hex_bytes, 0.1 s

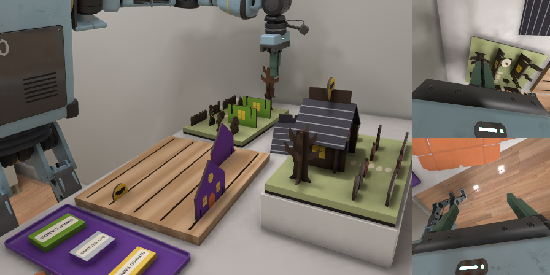R -647 178 352, 0 100 0, -67 0 -74, 110. L 204 282 1151, 0 100 1, -59 0 -81, 4. Base. Camera 1235, -2 40 92, 100 5 0

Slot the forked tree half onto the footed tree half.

8008008008008008000008037FF82B800800800FFF800800800
